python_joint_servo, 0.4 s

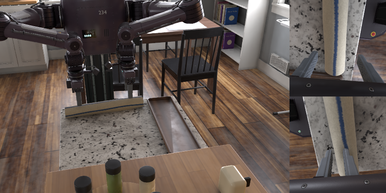R joints 100 34 -113 136 -72 -8 100, 287 -113 58, 1 -1 -100, 100 0 1, 20. L joints 103 36 -111 139 -73 -4 101, 281 116 79, 0 0 -100, -100 0 0, 76. Torso joints 758. Base. Camera 1536 -77 727, -86 19 -47, 22 98 -1
right.servo_j([1.737, 0.592, -1.980, 2.378, -1.261, -0.141, 1.739])
right.gripper.move(0.020)
left.servo_j([1.794, 0.621, -1.946, 2.429, -1.279, -0.062, 1.769])
left.gripper.move(0.076)
torso.move(0.758)
base.move(0.000, 0.000, 0.000)

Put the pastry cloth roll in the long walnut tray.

right.servo_j([1.741, 0.578, -1.996, 2.415, -1.248, -0.153, 1.783])
left.servo_j([1.837, 0.414, -1.943, 2.339, -1.219, 0.000, 1.906])
torso.move(0.756)
